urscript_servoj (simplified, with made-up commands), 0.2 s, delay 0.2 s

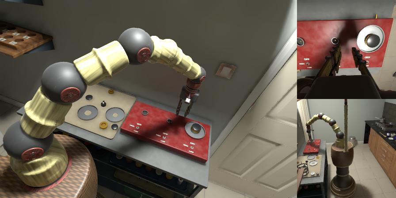R joints 41 37 23 64 0 55 -40, 576 -477 192, 1 -1 -100, -3 -100 1, 34. Torso joints 304. Base. Camera -166 -377 912, 72 11 -68, 28 -95 14
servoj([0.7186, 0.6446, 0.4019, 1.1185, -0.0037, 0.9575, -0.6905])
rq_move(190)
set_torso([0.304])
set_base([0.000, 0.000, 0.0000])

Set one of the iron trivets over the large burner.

servoj([0.5996, 0.4623, 0.4862, 1.3218, 0.0033, 0.8622, -0.6158])
rq_move(204)
set_base([0.000, 0.000, -0.0005])
